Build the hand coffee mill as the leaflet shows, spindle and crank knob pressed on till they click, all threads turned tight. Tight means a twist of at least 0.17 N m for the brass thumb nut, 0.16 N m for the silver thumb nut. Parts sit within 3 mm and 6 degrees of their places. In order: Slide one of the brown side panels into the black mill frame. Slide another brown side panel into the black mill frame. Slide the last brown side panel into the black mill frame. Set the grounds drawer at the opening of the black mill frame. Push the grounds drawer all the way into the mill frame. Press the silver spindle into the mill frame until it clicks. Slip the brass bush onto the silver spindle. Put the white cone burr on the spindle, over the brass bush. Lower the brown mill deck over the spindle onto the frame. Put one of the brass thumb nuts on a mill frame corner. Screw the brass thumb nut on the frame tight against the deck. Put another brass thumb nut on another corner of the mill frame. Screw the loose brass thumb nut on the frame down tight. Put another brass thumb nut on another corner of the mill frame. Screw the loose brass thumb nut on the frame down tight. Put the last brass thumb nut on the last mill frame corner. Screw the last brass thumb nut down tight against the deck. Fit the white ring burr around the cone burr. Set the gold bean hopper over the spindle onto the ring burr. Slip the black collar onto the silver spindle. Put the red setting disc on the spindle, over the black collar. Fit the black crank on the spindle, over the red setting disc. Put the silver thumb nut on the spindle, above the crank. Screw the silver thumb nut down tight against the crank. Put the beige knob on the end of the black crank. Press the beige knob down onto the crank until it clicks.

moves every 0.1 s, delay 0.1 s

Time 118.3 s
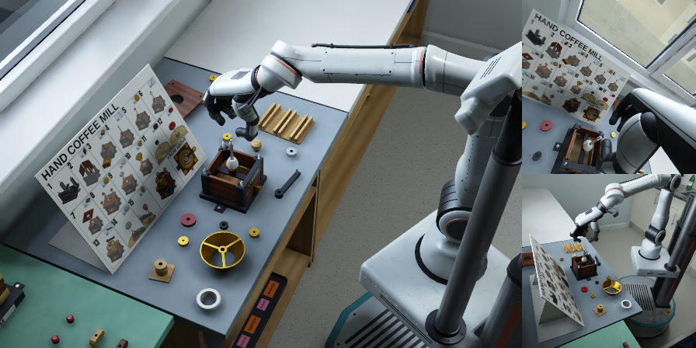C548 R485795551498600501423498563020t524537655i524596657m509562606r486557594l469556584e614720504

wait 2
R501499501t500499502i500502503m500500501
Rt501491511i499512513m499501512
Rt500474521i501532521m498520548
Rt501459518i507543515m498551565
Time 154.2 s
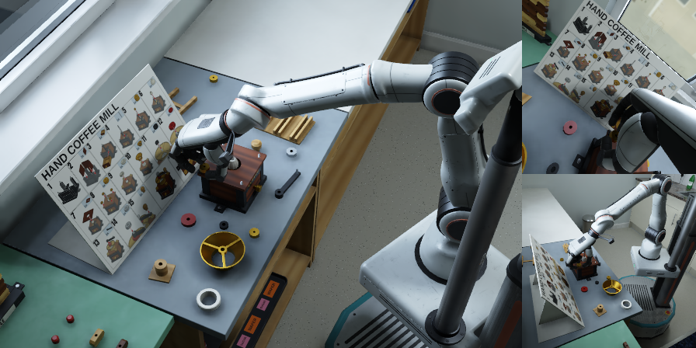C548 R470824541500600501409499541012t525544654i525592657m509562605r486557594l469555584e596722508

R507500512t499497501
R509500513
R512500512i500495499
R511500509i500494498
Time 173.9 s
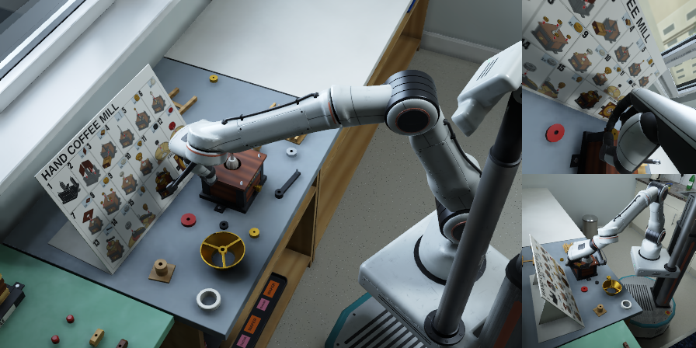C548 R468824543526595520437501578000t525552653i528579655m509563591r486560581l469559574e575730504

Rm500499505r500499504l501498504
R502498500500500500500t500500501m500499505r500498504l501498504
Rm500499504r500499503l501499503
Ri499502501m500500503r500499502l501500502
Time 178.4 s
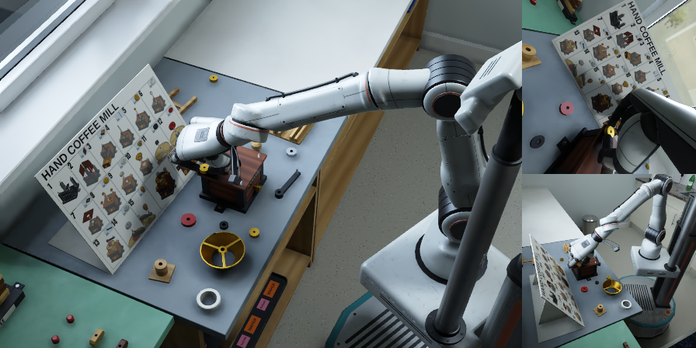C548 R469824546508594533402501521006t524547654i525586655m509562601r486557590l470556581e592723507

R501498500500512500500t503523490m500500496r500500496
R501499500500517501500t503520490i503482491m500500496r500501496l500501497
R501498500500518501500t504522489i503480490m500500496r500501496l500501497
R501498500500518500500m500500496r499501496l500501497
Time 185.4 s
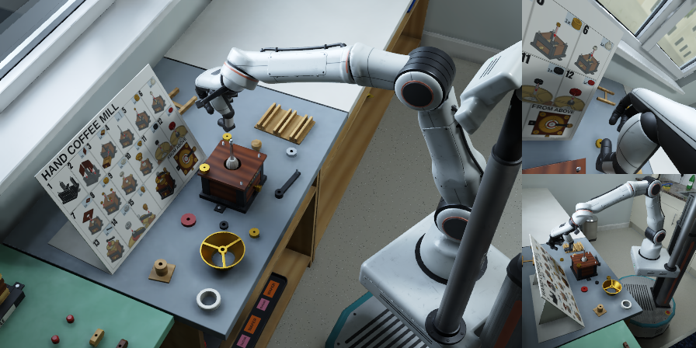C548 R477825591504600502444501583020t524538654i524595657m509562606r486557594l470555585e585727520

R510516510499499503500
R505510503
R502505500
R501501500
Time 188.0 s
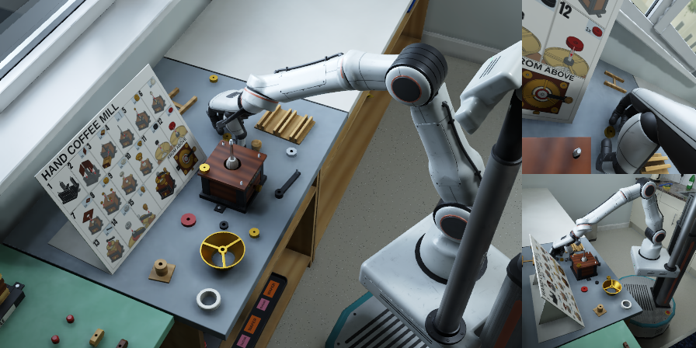C548 R480847594500600500441500581020t524538654i524595657m509562606r486557594l470555585e580730525

hold
Rt500503501i500497500
Rt500505501i500495500
Rt500505500i500495500
Ri500495500
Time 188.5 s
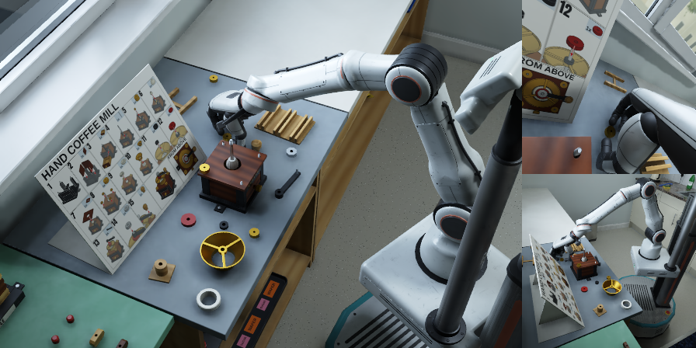C548 R480847594500600500441500581015t524541655i524592657m509562606r486557594l470555585e580730525

Ri501495500
Rt500501500i501495500
Rt500502500i501495500
Rt500503500i500495500
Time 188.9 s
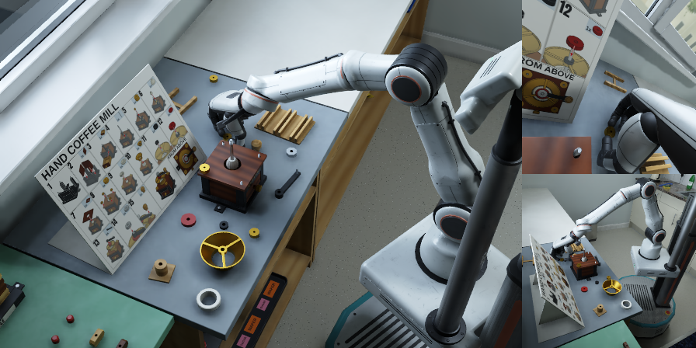C548 R480847594500600500441500581009t524544655i525587657m509562606r486557594l470555585e580730525

Rt500500499i500499499l500500499
Rt500502498i500497498m500500498r500500498l500501498
Rt501505498i501495497m500499495r500500496l501501496
Rr500500496
Rt501506499i501494498m500500495r500500496l501501496
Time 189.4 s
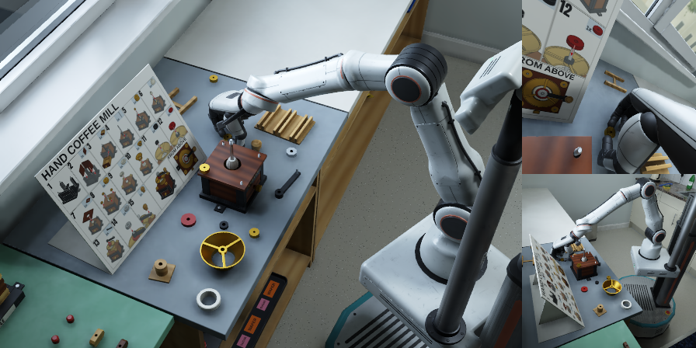C548 R480848594500600500441500581007t524544654i525585656m509562602r486557591l470556582e580730525

Rm500500495r500500496l501501496
Rm500500496r500501496
Rt500506498m500500496r500501496l500501497
Rm500500496r500501496l500501497
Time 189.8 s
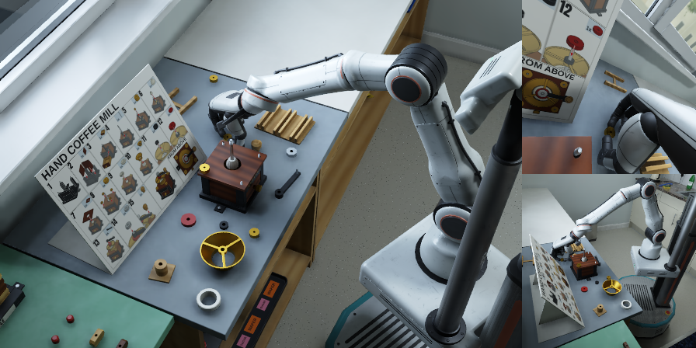C548 R480848594500600500441500581007t525545655i525584657m509561596r486557586l470557578e580730525

R502498500m500500496r500501496l500501497
R501493499m500501496r500501496l500501497
R501485498500498500500
R500475495500494501500t501506498m500502498r499502498l500501498
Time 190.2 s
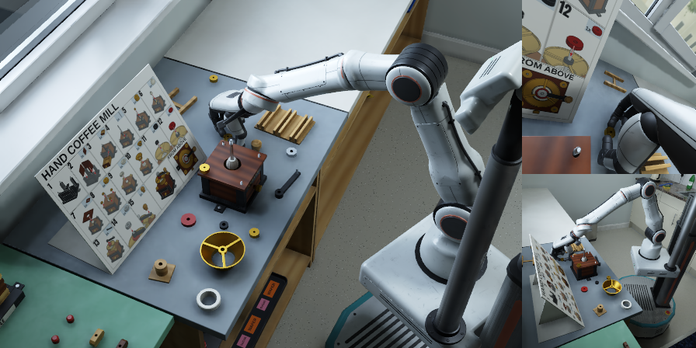C548 R480846594500600500441500580007t524545654i525584657m509562591r486558581l469559573e581730524

R501467492500489501500
R501459489500485500500
R501454486500483500500m500500499r500502499
R500455480500481501500
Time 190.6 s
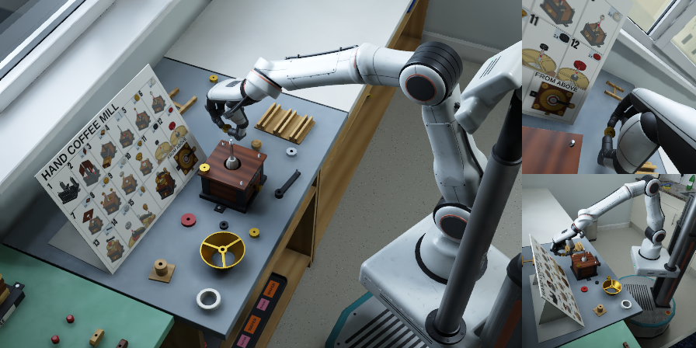C548 R479831590499600501427499568008t524545654i525584657m509564590r486560580l469560572e590725520

R500462474500481501500
R499475465500482501500
R499488458499484500500
R500498464499488500500
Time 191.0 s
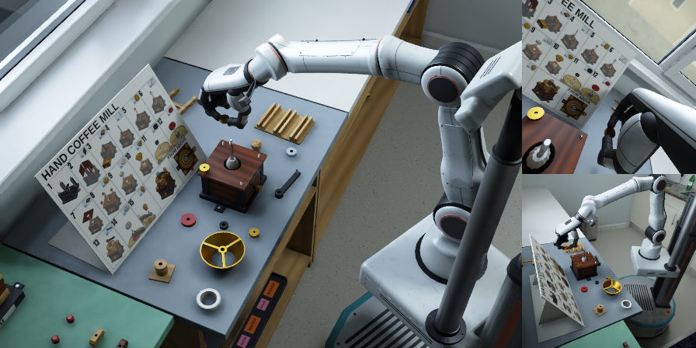C548 R479817577498600502411497546008t524545654i525584657m509564589r486561579l469560572e598722514

R500502475499492501500
R500504487
R501504496498499500500
R501503499
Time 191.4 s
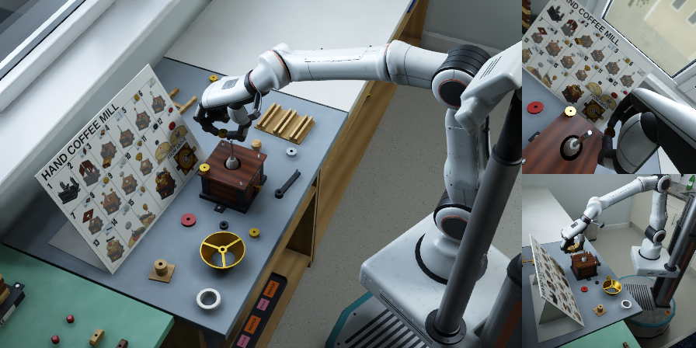C548 R478818568497600501407497537008t524545654i525584657m509564589r486561579l469560572e599722513

R501501500
hold
hold
hold
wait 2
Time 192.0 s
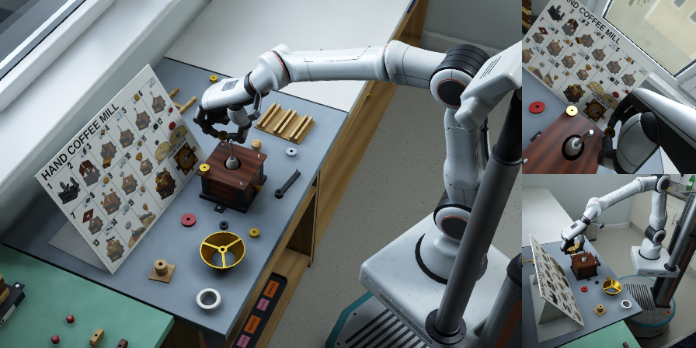C548 R479819568497600500407498537008t524545654i525584657m509564589r486561579l469560572e599722513

R501501499
R502503499
R502504499501500501500
R502504499
R501504500
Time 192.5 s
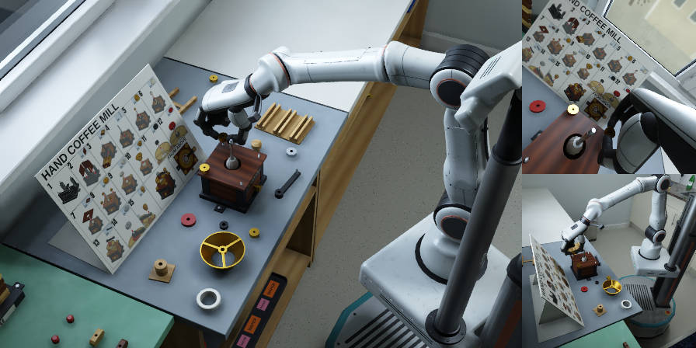C548 R479820567497600501407497537008t524545654i525584657m509564589r486561579l469560572e599722513

R500504501
R500503502
R500503502
R501502500
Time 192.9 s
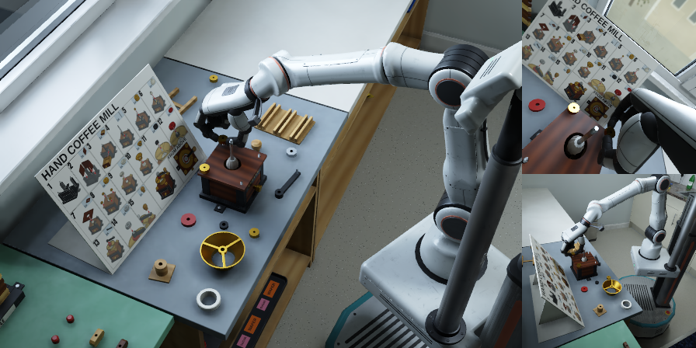C548 R478823568497600501407497537008t524545654i525584657m509564589r486561579l469560572e598722514

R502501499
hold
hold
hold
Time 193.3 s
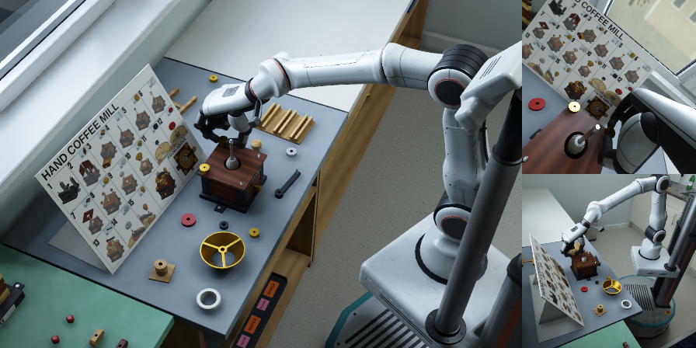C548 R479823568497600501407497537008t524545654i525584657m509564589r486561579l469560572e598722513

R501500500t501512495i502489494m500500502r500499502l501499502
R501502500
Rt501504499i501496499m500500501r500500499l500500501
R501500500t500499500i500501500m500500498r500501498l500501499
Rt500498500i500502500m500500498
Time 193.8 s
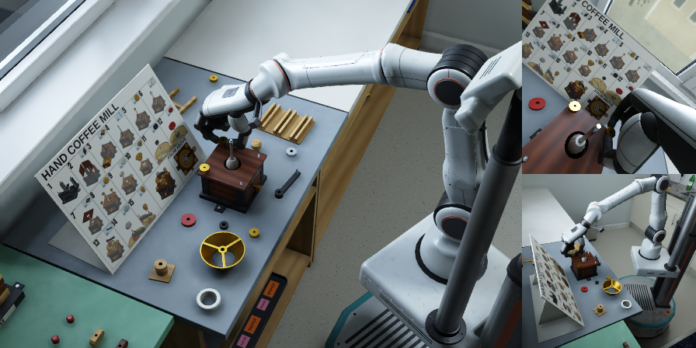C548 R478824568497600501407496537008t525545654i525585657m509564590r486561580l469559573e598722514

Rt500497500i500502500l500500499
Rt500497500i500502500
Rt500495500i499506500m500499503r500499502l501499501
Rt500498501m500499508r500496505l500500504
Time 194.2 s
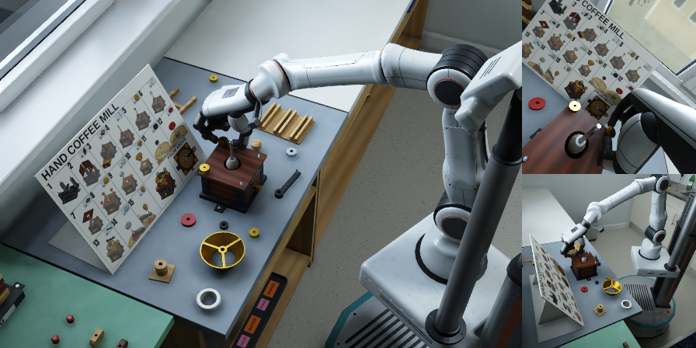C548 R478824568497600501407497537014t524541654i525589657m509563589r486561580l468559572e597722514

Rt500500501m500497510r500497508l501499505
Rm500499510r500499505l501497508
Rt500501500m500500508r500500503
R502497500500500498500r500500503l500499503
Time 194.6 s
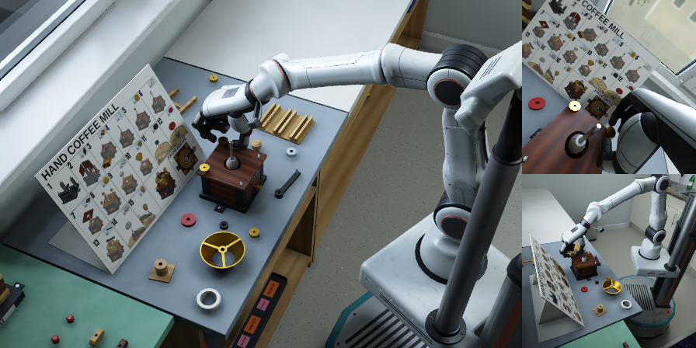C548 R478824568497600501407497537015t524540655i524592657m509561602r486558587l469556581e597722514

R502496501499499497500m500501503l500500503
R500497509499499498500r500500503
R498499515500500499500r500500503l501500502
R497499507r500500503l501499501
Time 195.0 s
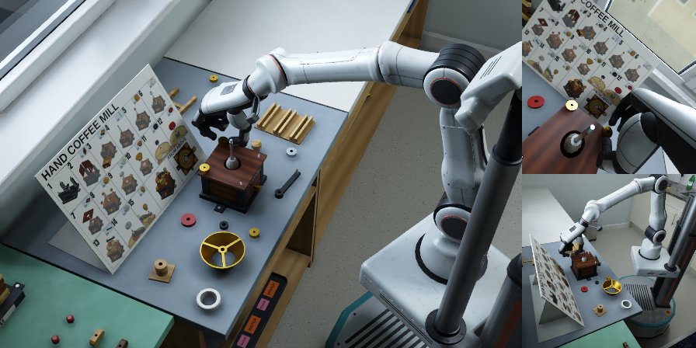C548 R478823571500600500407500536016t524540655i524593657m509562605r486558591l469556584e595723516

R496499494r500500503
R495499487t501503499
R494499486
R491499488t503505499
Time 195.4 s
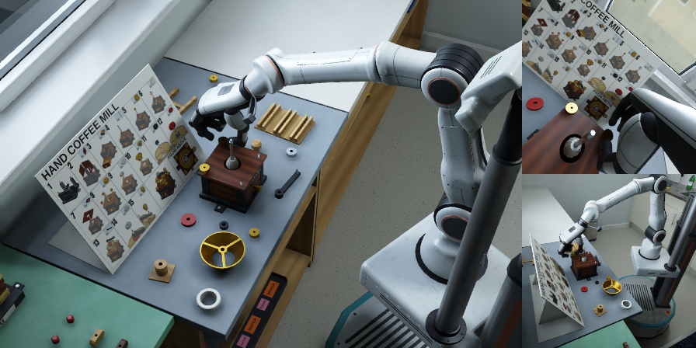C548 R476823567500600500407500536019t523537655i524593657m509562605r486557594l470555584e595723515

R492499491t502506499
R507499491t502506498
R522498492t501505498
R521498499t500501500
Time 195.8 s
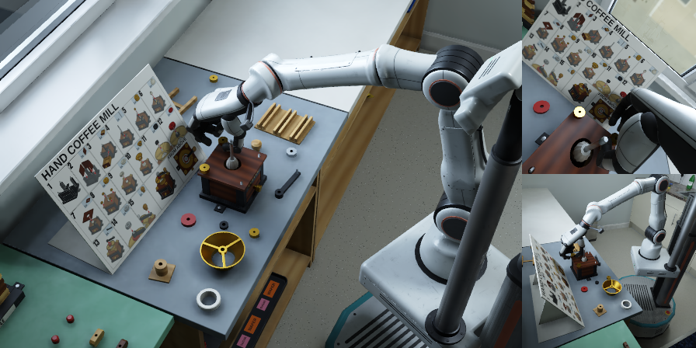C548 R479823564500600501407500536013t526543654i524593657m509562605r486557594l470555584e598722513

R511499508t499498501
R507500513
R509501513t499498500i500497499
R512500511i500495499
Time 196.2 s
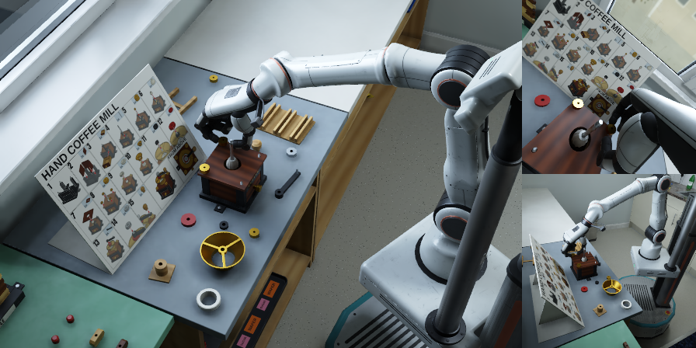C548 R482823568500600501407500536016t525542655i524596658m509562605r486557594l470555584e599722513

R510500509i500494498
R495500509i501493498
R480500507i501494498
R481499500i500499499
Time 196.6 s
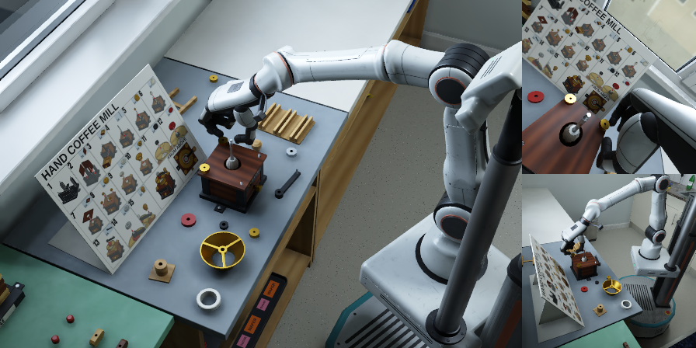C548 R480823572500600500407500536014t524541654i525590656m509562605r486557594l470555584e596723515

R491499491i500502500
R496499487
R494499487
R491499488t503504500
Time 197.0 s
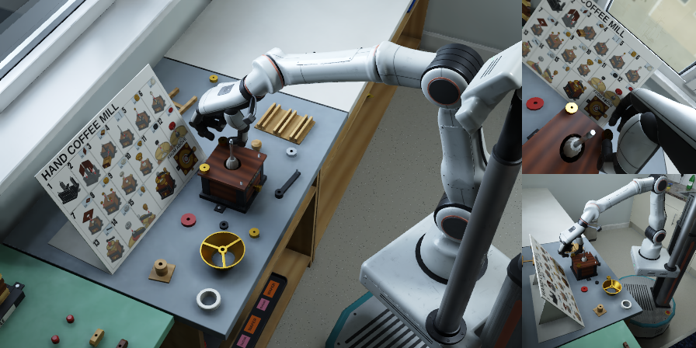C548 R476823568500600500407500536019t522537655i525592656m509562605r486557594l470555584e595723515

R492499490t503506499i500500501
R507499491
R522499493t501505498
R521498500t499500500
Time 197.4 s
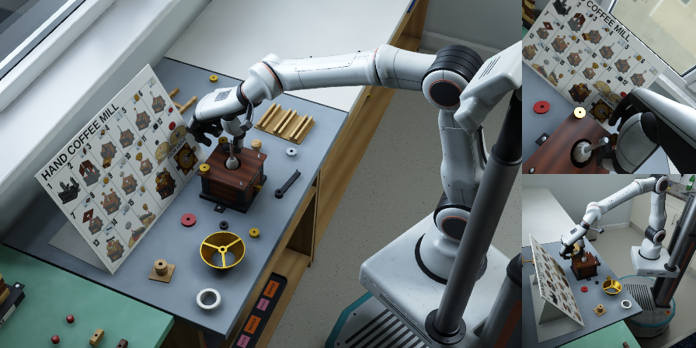C548 R479824564500600501407500536013t525543654i525592657m509562605r486557594l470555584e598722513

R512499508t499498501
R507500512
R509500513
R512500512i500496498
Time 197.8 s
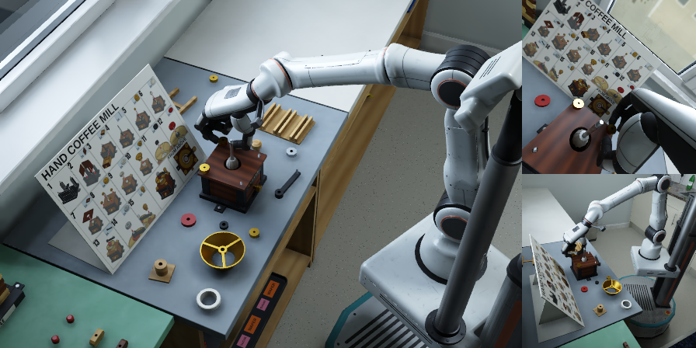C548 R482823568500600501407500536017t525541655i524596658m509562605r486557594l470555584e599722513

R511500510i500494498
R496500509i500493497
R480500507t500500499
R481500500i500499500
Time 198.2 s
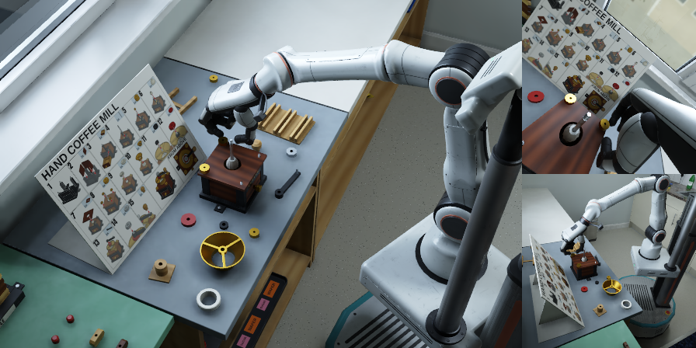C548 R480824572500600500407500536014t524541655i525590655m509562605r486557594l470555584e596723515

R491499492i500501501
R495498487t501501500i500502501
R494499486t502503500
R492499488t503505499
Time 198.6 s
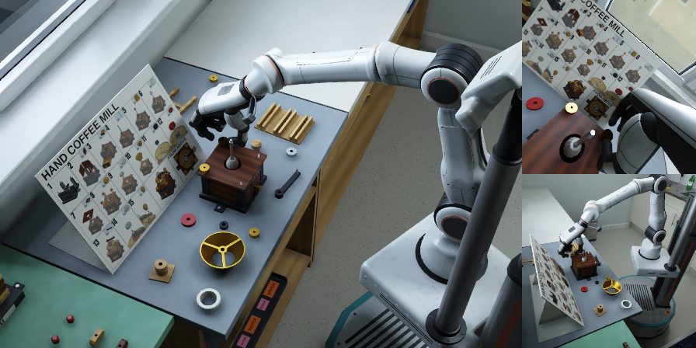C548 R476824567500600500407500536019t523537655i525592656m509562605r486557594l470555584e595723515

R493499491
R507499491t502506499
R521498492
R519498495t499500500
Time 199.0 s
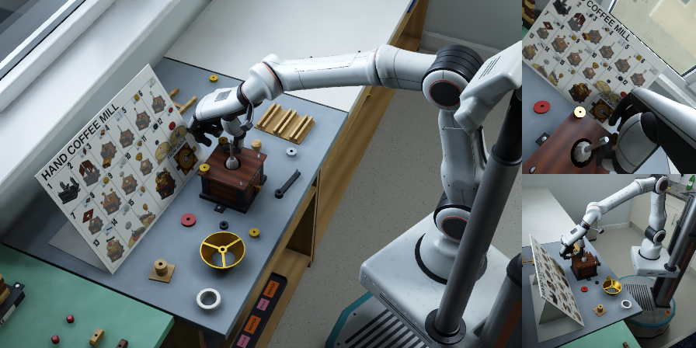C548 R478824563500600501407500536013t526543654i525592656m509562605r486557594l470555584e598722513

Rt499498500
hold
R501500500
hold
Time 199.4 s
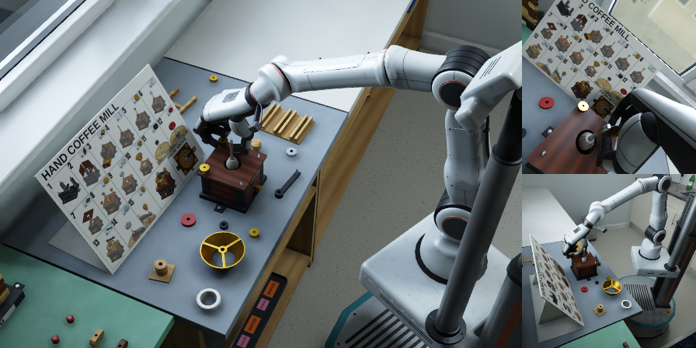C548 R480824563500600501407500536015t525541654i525592656m509562605r486557594l470555584e599722512

hold
R503499505499500500500
R505499510
R507499513
R509499514
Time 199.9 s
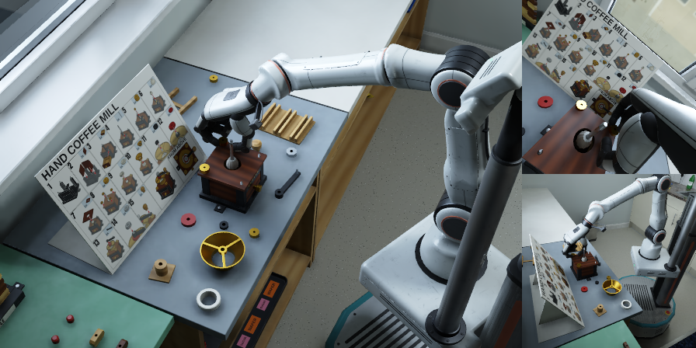C548 R481824565500600500407500536016t525541654i525595657m509562605r486557594l470555584e599722513

R512500512i500496499
R510500509i500494498
R496499509i500493498
R480499507
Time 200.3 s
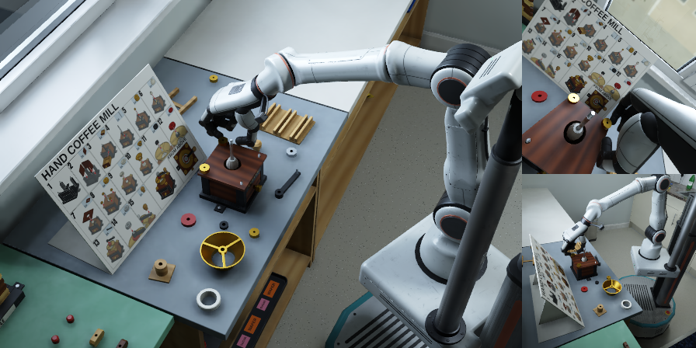C548 R484824571500600499407500536016t525541654i524593657m509562605r486557594l470555584e598722514

R481500500i500499500
R491500491i500501500
R496498487
R494499486
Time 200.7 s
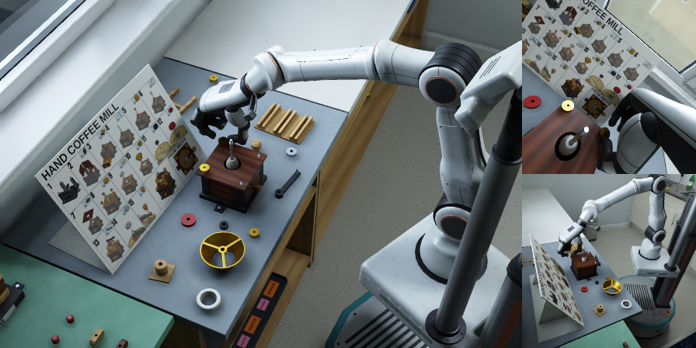C548 R477824570500600499407501536017t522538655i525591656m509562605r486557594l470555584e594723515

R491499489t503504499
R492499491t503505499
R507499491t502506499
R522498492
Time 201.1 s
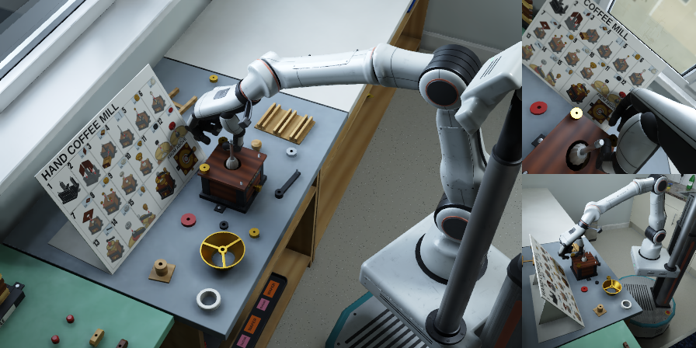C548 R474824565500600500407500536015t525541655i525592656m509562605r486558594l470555584e595723514

R521498500t499500500
R512499508
R508500513t499498500
R510500514
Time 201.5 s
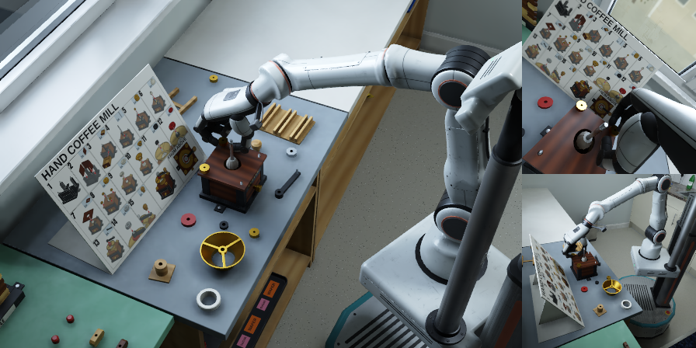C548 R481823565499600500407499536015t525542655i525595657m509562605r486557594l470555584e599722513

R512500512
R510500509i500494499
R496500509i501493499
R480500508
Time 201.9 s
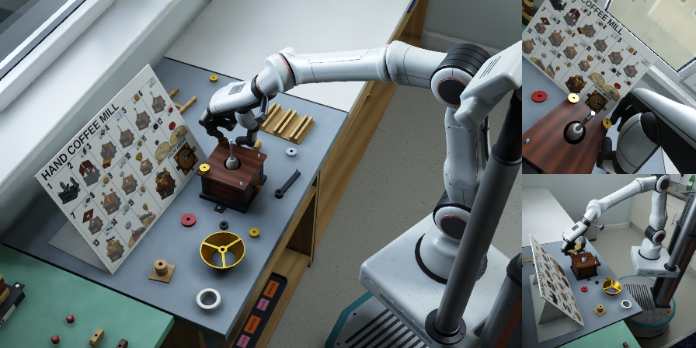C548 R484824571500600500407500536016t525541654i524594657m509562605r486557594l470555584e598722514

R481500500i500498499
R491499491i500501500
R496498487i500502500
R494499487t502503500
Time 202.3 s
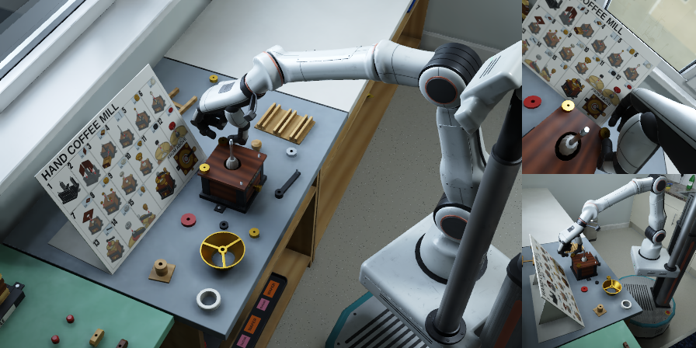C548 R477824570500600499407501536017t522538655i525591656m509562605r486558594l470555584e594723515

R491499488t503505499
R492499490
R507499491t502506498
R523499493
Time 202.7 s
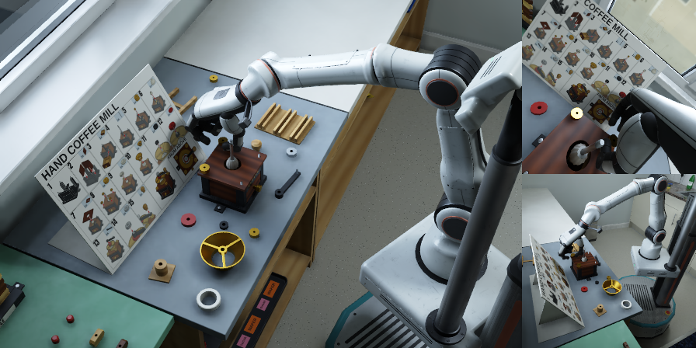C548 R474824565500600500407500536015t525541655i525592656m509562605r486558594l470555584e595723514

R521498501t499500500
R512499508t499498501
R507499512
R509499513
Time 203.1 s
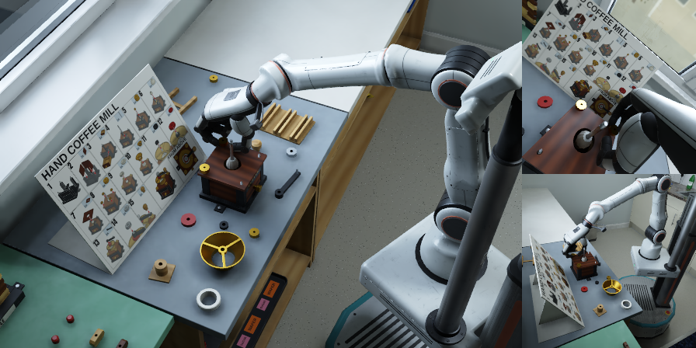C548 R481824565500600500407500536016t525542655i525595657m509562605r486558594l470555584e599722513

R512500512i500496499
R510500509i500494498
R496500509i500493498
R480500508i501494498
